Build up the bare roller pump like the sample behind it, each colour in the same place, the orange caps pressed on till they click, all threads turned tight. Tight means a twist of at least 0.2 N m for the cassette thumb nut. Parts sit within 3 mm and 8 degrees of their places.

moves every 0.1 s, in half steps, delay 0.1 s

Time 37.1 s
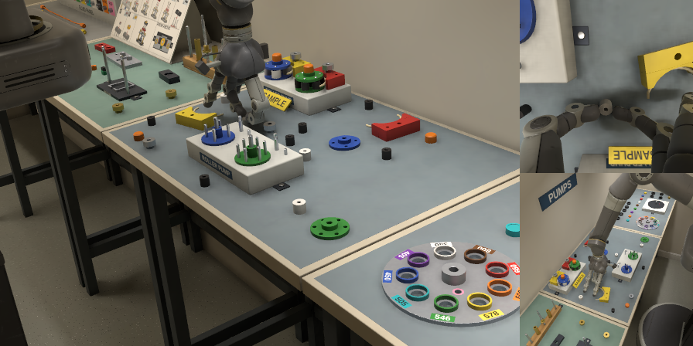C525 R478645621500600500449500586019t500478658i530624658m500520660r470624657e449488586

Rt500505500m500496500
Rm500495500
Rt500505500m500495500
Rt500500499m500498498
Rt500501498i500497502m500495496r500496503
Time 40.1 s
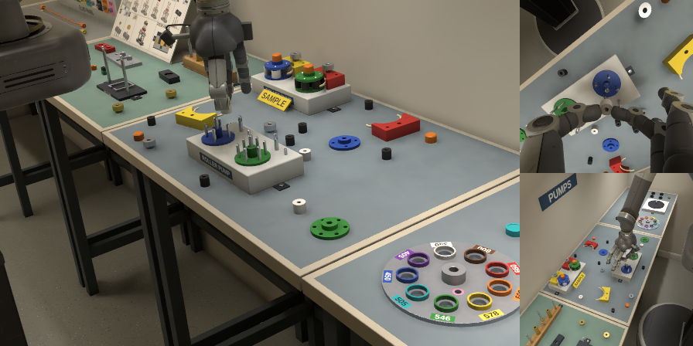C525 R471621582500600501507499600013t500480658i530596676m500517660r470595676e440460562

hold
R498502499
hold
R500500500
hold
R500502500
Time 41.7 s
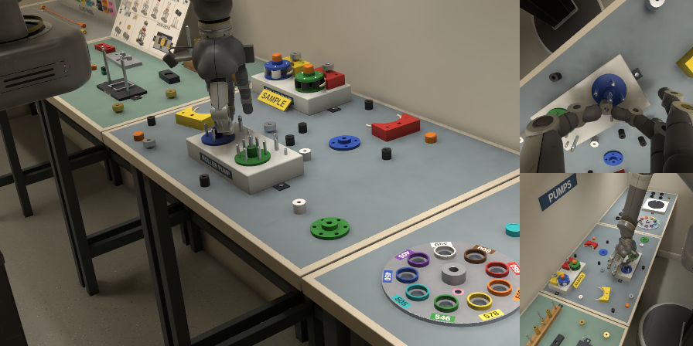C525 R471632581500600500507500600013t500480658i530596676m500517660r470595676e447468566

hold
R498502499
hold
hold
Rt500506497i500499500m500491496
Rt500502499m500497499
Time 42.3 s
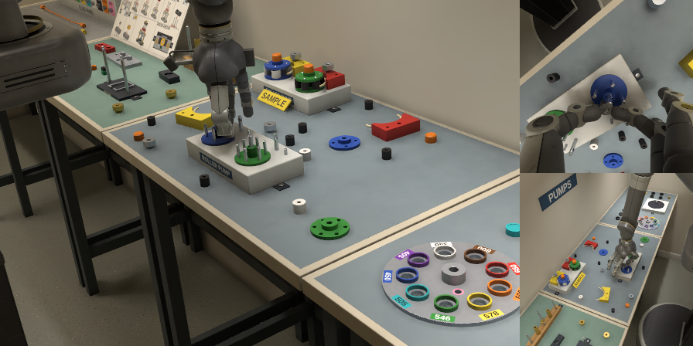C525 R471633581500600500507500600013t500480658i530596676m500517660r470595676e448469567

Rt500499500i500501500m500501500
Rt500497500i500501500m500502500
Rt500496500m500504500
Ri500508496r500508496
Ri500516491r500516491
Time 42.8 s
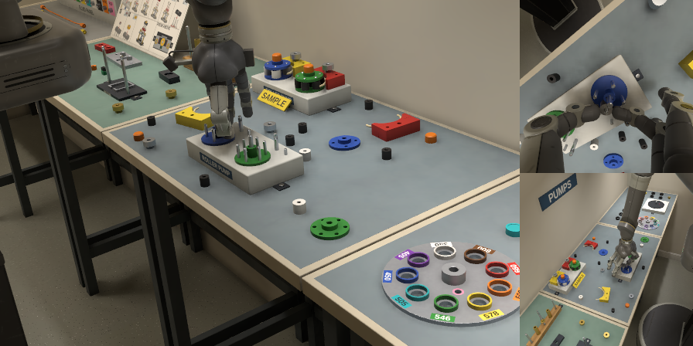C525 R471633581500600500507500600018t500478658i530596676m500520660r470595676e448469567

Ri500517490r500517491
R500496500i500515490r500519488
R500486500i500513490r500515490
R504478498500498500500t500499500i500511491m500501500r500510492
R519478495500492500500r500505495e492486488
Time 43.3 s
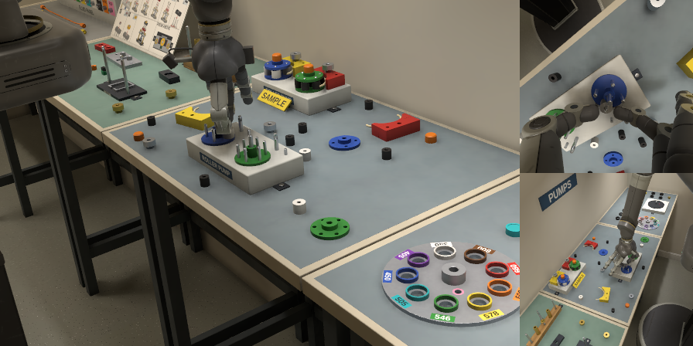C525 R471631581500600500507500600021t500477658i530619662m500521660r470621660e447468566

R539482490500482500500t500499500r500503497e507494482
R571490482500466500500r500505496e532504469
R600498475500452500500i500501499e555516460
R613502470502446501500e565524454
R611506471500446500500r500501499e565530454
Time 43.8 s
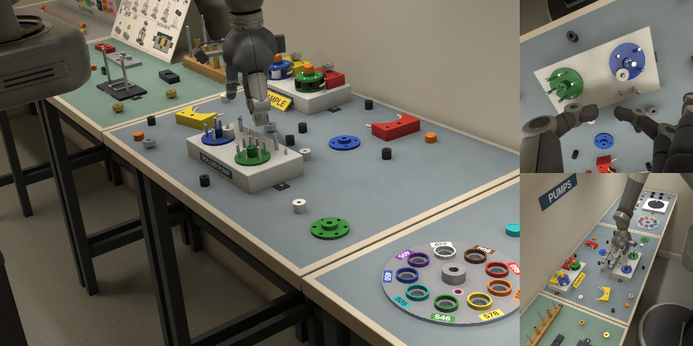C525 R489628577500600500477500597023t500476658i530624657m500522661r470624657e453468559

R587524478500458500500e560538466
R559542483500472500500
R532540492501484498500
R511528499
R500514500
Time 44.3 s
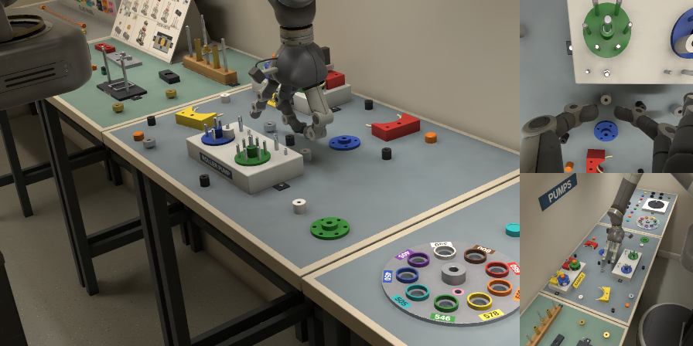C525 R507636572499600500449499586023t500476658i530624657m500522661r470625657e468478552

hold
hold
hold
R498512499t500501500m500497499r500499501
R497524500t500503499i500496504m500494497r500496503
R499530502t500501500i500500501m500497499r500499500
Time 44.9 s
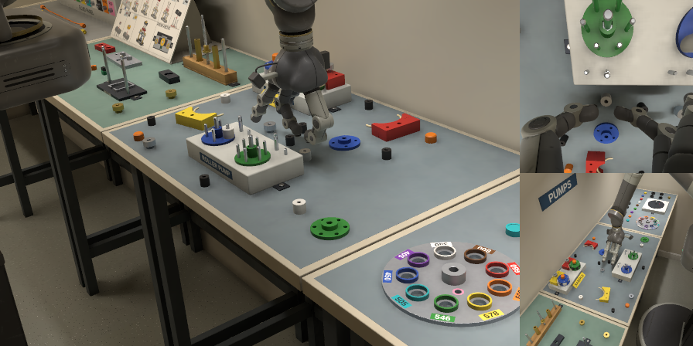C525 R507638572500600501449499586022t500476658i530624657m500522660r470625657e469480552

R502528501i500501499m500501500r500501499
R500522500
R500514500m500502501
Ri500503497
hold
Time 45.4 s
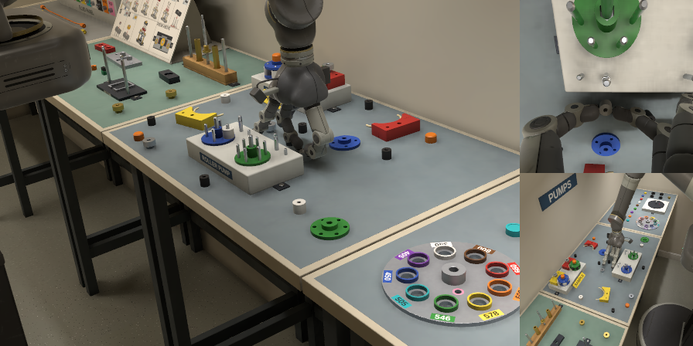C525 R507645572500600500449499586020t500477658i530622659m500520659r470625657e472485554

Rt500504500i500503497m500496500
Rt500505500m500495500
Rt500505500m500495500
Rt500499500i500503497m500499500
Rt500501498i500502498m500495497r500498502
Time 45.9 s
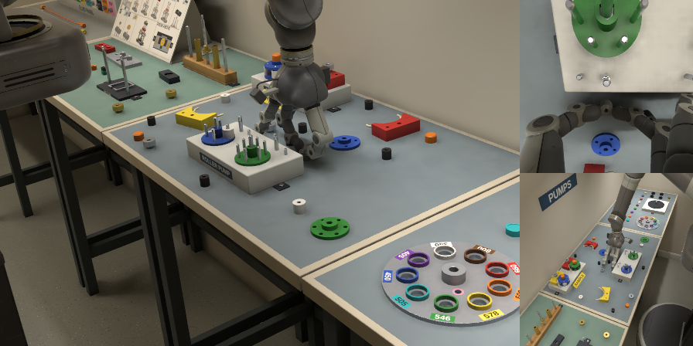C525 R507645572500600501449499586015t500480658i530622660m500518661r470625657e472485554

Ri500499500r500494505
Rt500503499i500499501m500495498r500493506
Rt500504499i500499501m500495498r500494505
Ri500499501m500494498r500493506
Rt500505498i500498502m500493497r500493505
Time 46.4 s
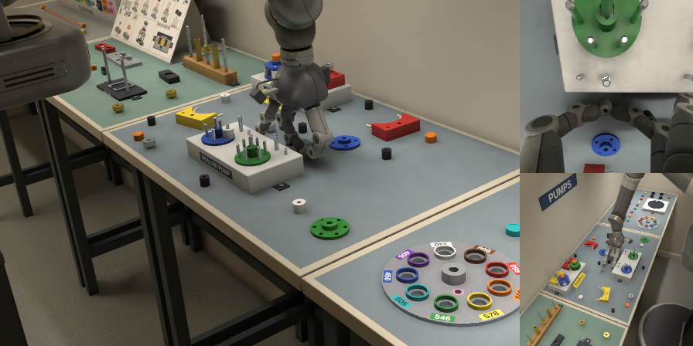C525 R507645572500600501449500586014t500479658i530618663m500517660r470618663e472485554

Ri500496503m500492497r500495504
hold
Rt500506497i500496503m500490496r500496502
R500502500t500507497i500495503m500490495r500498501
Rt500508496i500495504m500489494r500498502
Ri500495503m500488494r500493504
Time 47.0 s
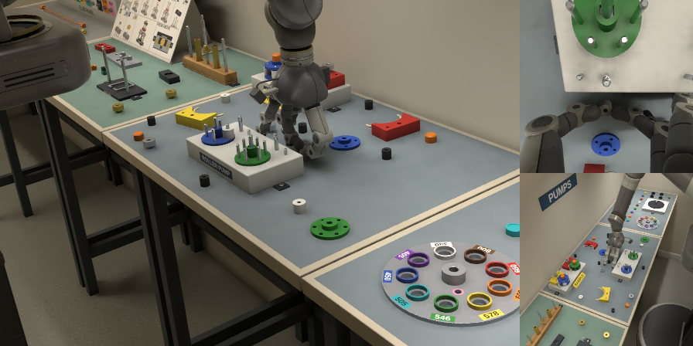C525 R507645572500600501449499586014t500479658i530612667m500517660r470609669e472485554

Ri500494504
hold
R500500500i500496502r500495503
R500492500r500495503
R500478500
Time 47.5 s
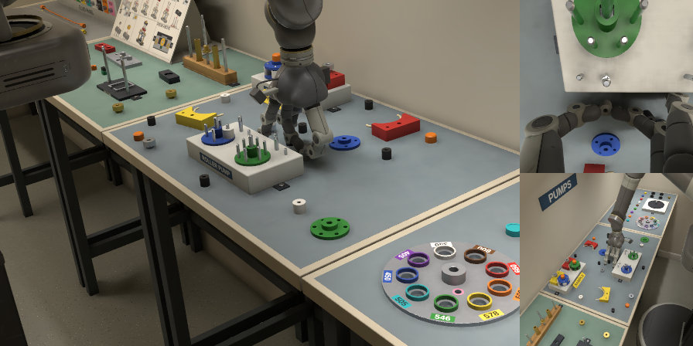C525 R507645572500600501449500586014t500480658i530604672m500517660r470602673e472485554

R500448500i500496502
R494422501500498500500
R478410508499488502500i500495502
R458414517499476502500
R427438531499460502500i500497501
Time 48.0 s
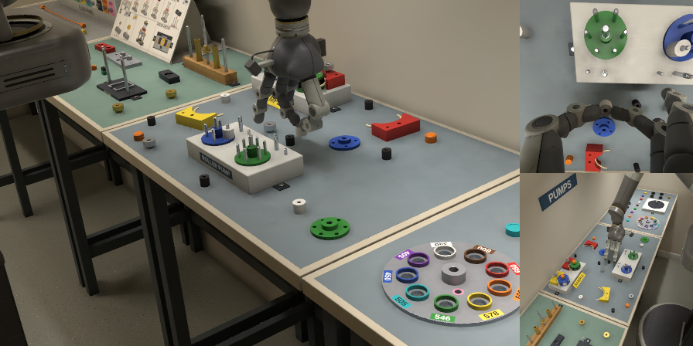C525 R505629573500600501446500584014t500480658i530599675m500517660r470598675e464473550

R399466540500444500500i500497501
R385486544498434499500
R384496546499434502500
R399502540499444502500
R425506530500458500500e469494526
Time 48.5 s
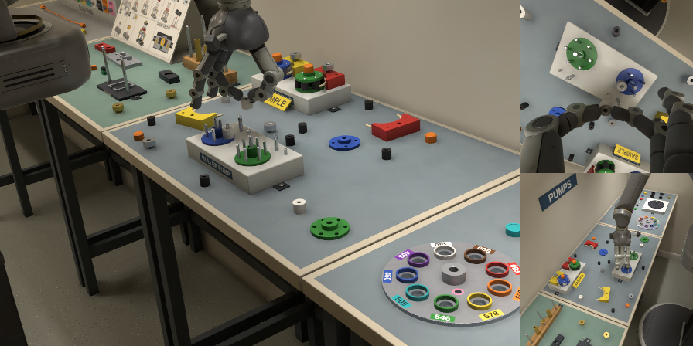C525 R478620584500600500411500545014t500480658i530595676m500517660r470598675e449461552

R455512518502474501500e485502522
R482516506500490503500e503508515
R496512502499498502500e509508507
R500506500e506506502
R500502500502500501500e503502500
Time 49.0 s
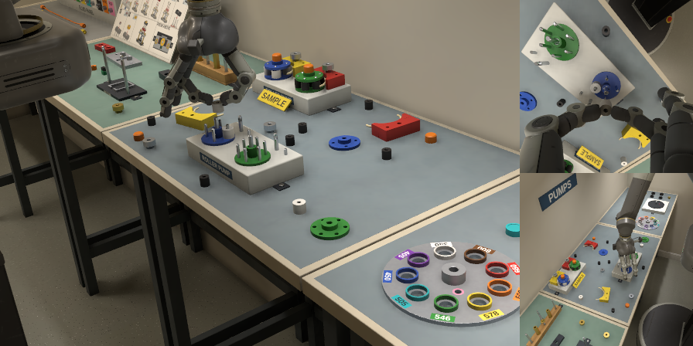C525 R467623588500600500403500525014t500480658i530595676m500517660r470598675e446462558

Re501500498
hold
hold
R500510500
R500520500
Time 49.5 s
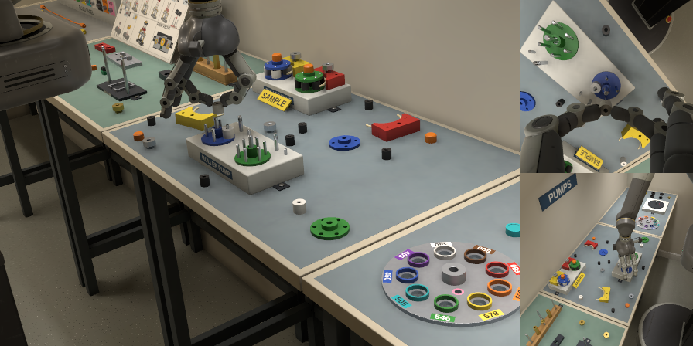C525 R467623588499600500403499525014t500480658i530595676m500517660r470598675e446462558

R500520500
R500516497
R500516497
R498518499
R500522500
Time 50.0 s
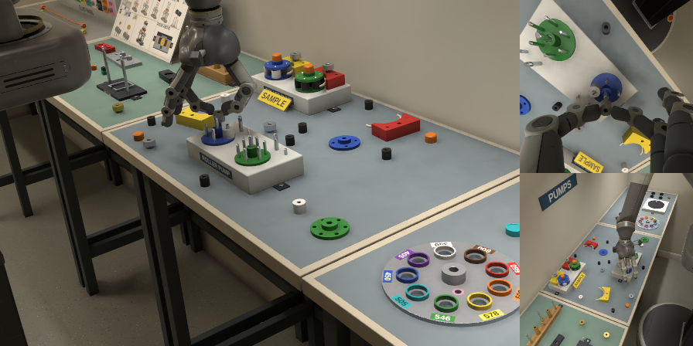C525 R467628588500600500403499525014t500480658i530595676m500517660r470598675e449465561

R500522500
R498518499
R498512499
hold
hold
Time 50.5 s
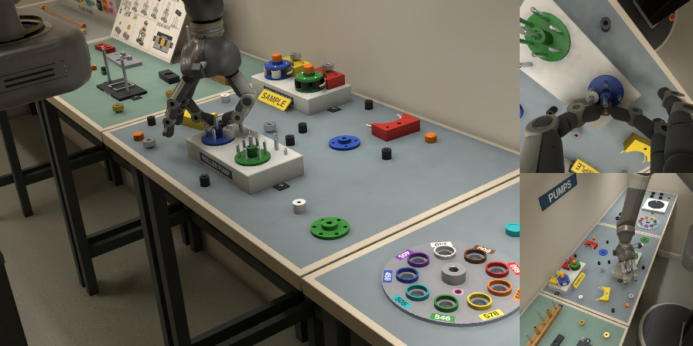C525 R467633588499600500403499525014t500480658i530595676m500517660r470598675e451469564

hold
Rt500504498m500494497
Rt500500499m500499500
Rt500498500m500502500
Rt500497500m500503500
Rt500497500i500502499m500504500r500502499
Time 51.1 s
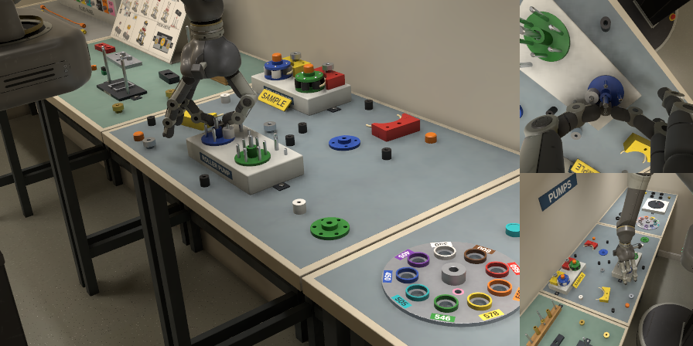C525 R467633588499600500403499525014t500479658i530595676m500517660r470598675e451469564

Ri500514492r500514492
Rt500499500i500520489r500515491
Ri500518489r500513491
R500494500i500513491r500507495
R501482498i500511491r500513489
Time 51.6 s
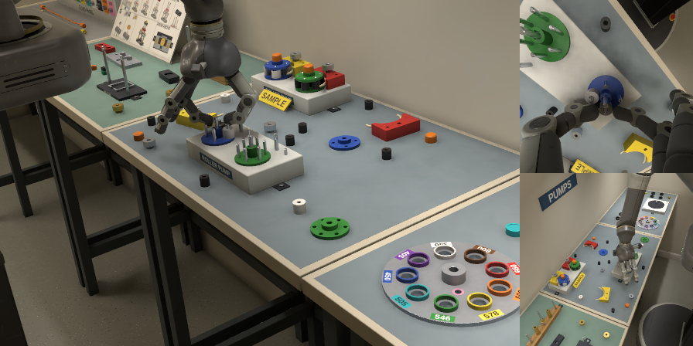C525 R467633587499600500403499525021t500476658i530614665m500521660r470611668e451469564

R505466491t500499500m500502500
R512450479i500506496
R522454456500498500500i500503498r500508493
R536476429500496500500r500505496
R547494409r500505496
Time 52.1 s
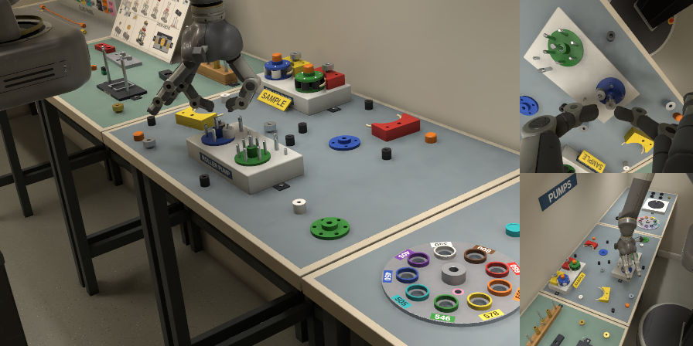C525 R469624582500600500403500524023t500476658i530625657m500523660r470621661e449462554

R557498397500498500500r500501499
R557500390500496500500
R556500389500496500500r500501499
R557500390498496499500
R557500390498496499500
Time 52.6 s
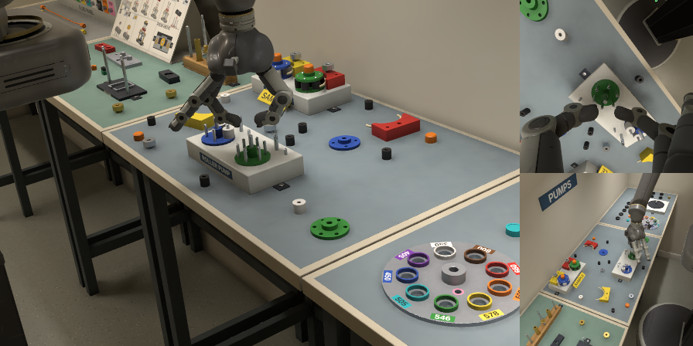C525 R486623551500600501402500520024t500476658i530625657m500523660r470623659e459461528

R555510393498496499500
R554524397500496500500e530526437
R545542415e540538453
R532560441e550548473
R516558467498498499500e543546494
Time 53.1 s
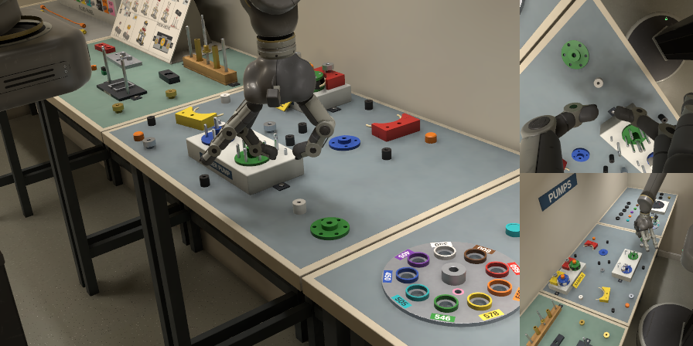C525 R499628526499600501401499517024t500476658i530625657m500523660r470623659e466467513

R506538487e526530506
R501518498e512514510
Re504504508
hold
R500500500
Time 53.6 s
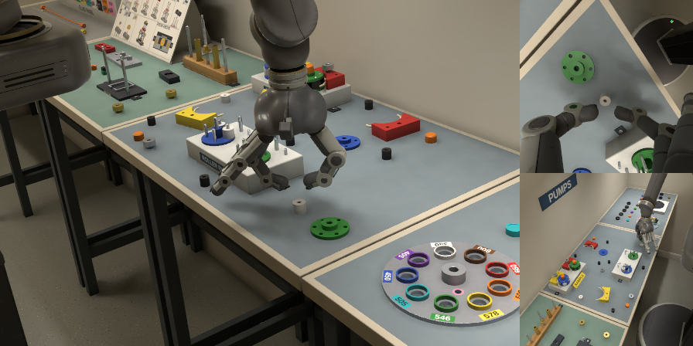C525 R501637522500600500401500516024t500476658i530625657m500523660r470623659e472474512

hold
R500506500t500501500m500498499r500501499
R502518501t500503498i500497503m500494497r500499501
R502528501500502500500t500501500i500499500m500497499r500501499
R502530501t500504499i500497503m500494498r500499501
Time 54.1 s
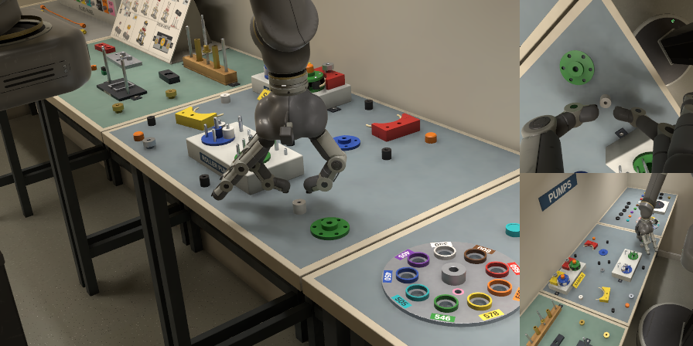C525 R501640522500600500401500516019t500477657i530624658m500520659r470622659e474476512

R500526500t500499501i500502498m500502502r500503497
R500518500t500500501
R500510500
Ri500503497
Rr500504496
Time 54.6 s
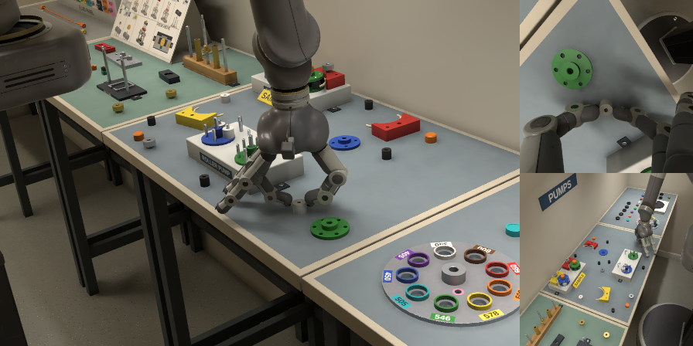C525 R502645522500600500401500517020t500477658i530622660m500521660r470622659e478480514

Rt500505500i500503497m500495500r500503497
hold
Rt500505500m500495500
Rt500500499i500503497m500497498r500503497
Rt500502498i500501499m500494496r500501499
Ri500499501r500499501
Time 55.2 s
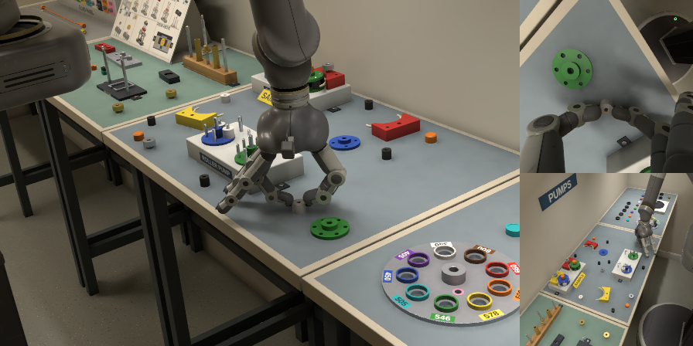C525 R502645522500600500401500517015t500480658i530621660m500518661r470621660e477480514

Rt500503498i500499501m500495498r500498501
Ri500499501r500498501
Rt500504498i500498502m500494498r500497502
Ri500496503m500493497r500492506
hold
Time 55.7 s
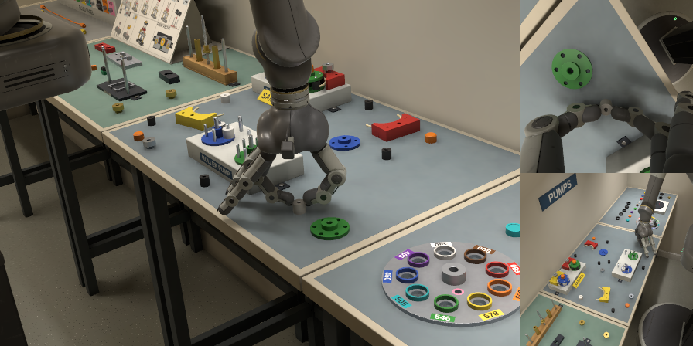C525 R502645522500600500401500517014t500480658i530618663m500517660r470617663e477480514

Rt500506497i500496503m500492496r500492505
Ri500495504m500491496r500494504
Ri500494504m500490496r500494504
Rt500507496m500489495r500492504
hold
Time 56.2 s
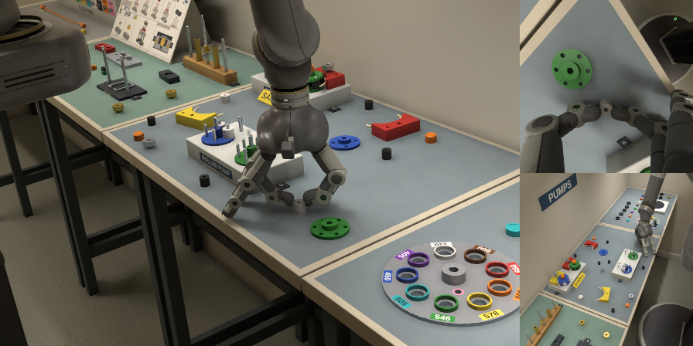C525 R502645522500600500401500517014t500480658i530610669m500517660r470606671e477480514

R500500500i500495503r500495503
R500492500i500493504r500494503
R499476502
R495448506i500495503
R488422516i500496502r500498501
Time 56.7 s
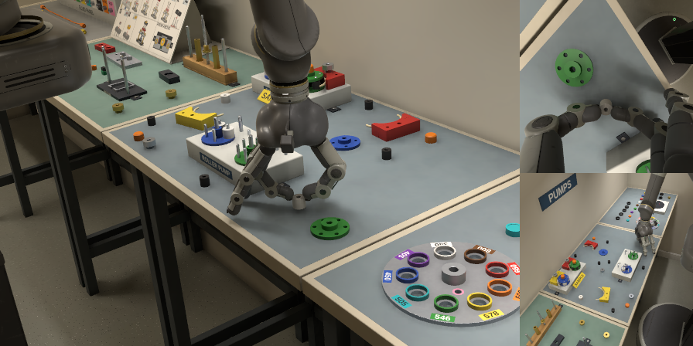C525 R501641522500600500401500517014t500480658i530603673m500517660r470596676e476478514

R473410540500504500500
R456414567500506500500
R439440592499508502500i500497501r500499500
R427466608499510502500
R424486614499510502500
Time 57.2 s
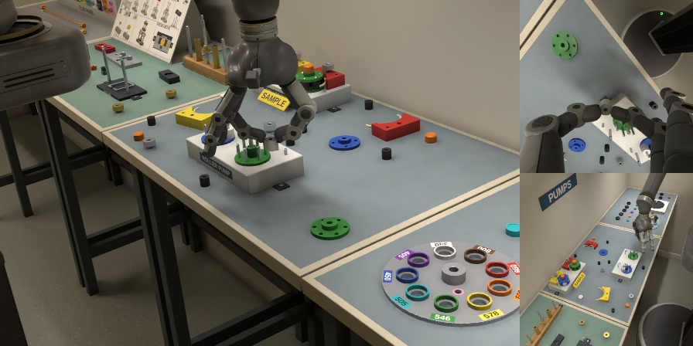C525 R490621539500600500402500522014t500480658i530598675m500517660r470594676e459461520

R424496614502510501500i500497501
R424500611502510501500
R428502606502508501500
R438502591502506501500
R454504571502506501500
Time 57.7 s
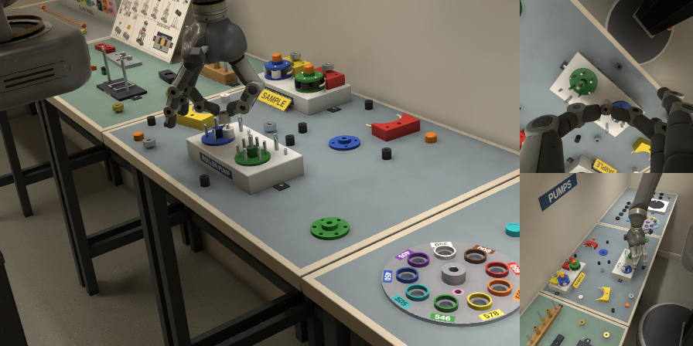C525 R469620569500600500405500531014t500480658i530594676m500517660r470594676e448457544

R473510540
R489516517502502501500
R499514504
R500508500
R498502499
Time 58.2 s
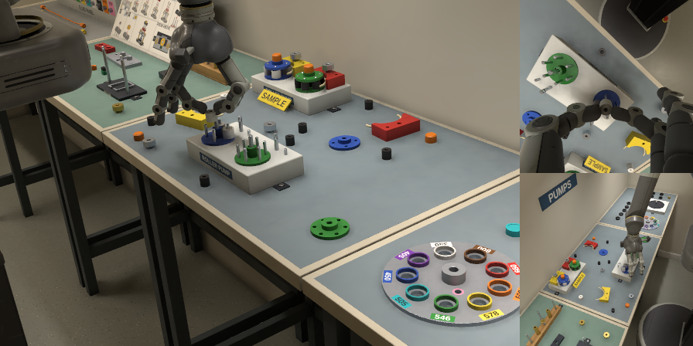C525 R464623577500600500406500533014t500480658i530594676m500517660r470594676e446459553

hold
hold
hold
R500510500
R502520501
R502520501
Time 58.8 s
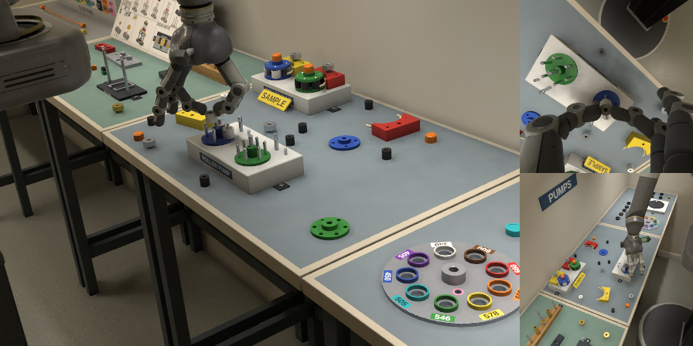C525 R464624577500600500406500533014t500480658i530594676m500517660r470594676e447460553

R500516500
R500516500
R502518501
R500522500
R500522500
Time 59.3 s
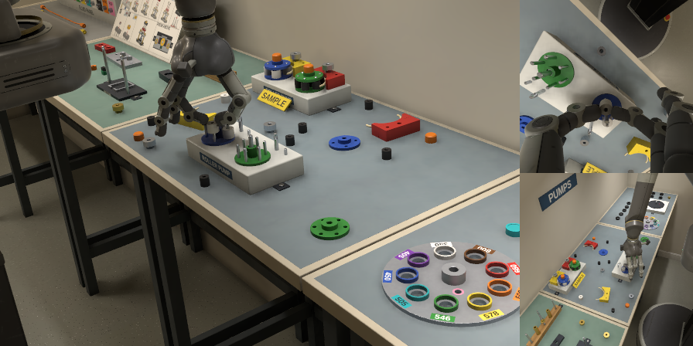C525 R464629577500600500406500533014t500480658i530594676m500517660r470594676e450464557

R498518499
R498512499
hold
hold
R500500500
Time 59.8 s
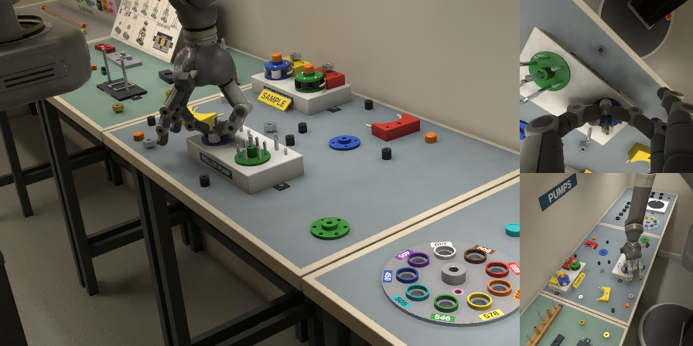C525 R464633577500600500406500533014t500480658i530594676m500517660r470594676e452467560

hold
Rt500506497m500492496
Rt500502499m500497499
Rt500499500m500501500
Rt500497500m500502500
Rt500496500m500504500
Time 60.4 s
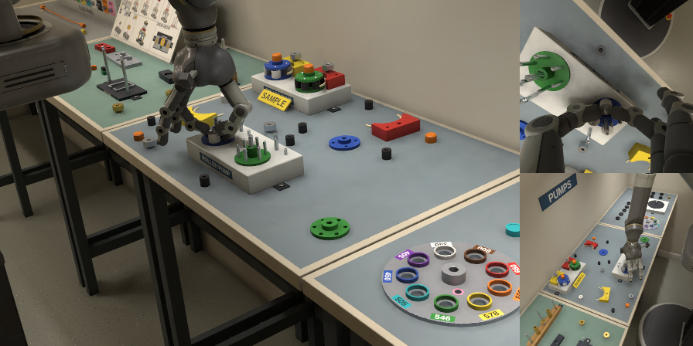C525 R464633577500600500406500533014t500480658i530594676m500517660r470594676e452467561

Rt500497500i500511494r500511494
Ri500517491r500520489
Ri500517491
R500498500i500516490r500515491
R500488500i500514489r500512491
